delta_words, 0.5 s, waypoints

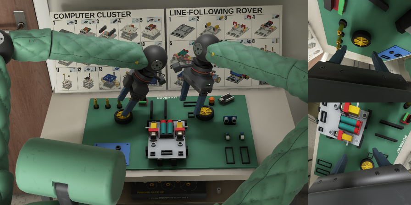R 71 1091 1311, -27 95 -17, -49 2 87, 76. L -155 1119 1352, -54 83 -11, 21 0 -98, 76. Camera 1190, -3 64 77, 100 4 0

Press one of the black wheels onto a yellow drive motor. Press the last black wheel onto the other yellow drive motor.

R right 57 down 29 away 45 tipnear 11 ccw 27 tipleft 13 L down 1 tipleft 1
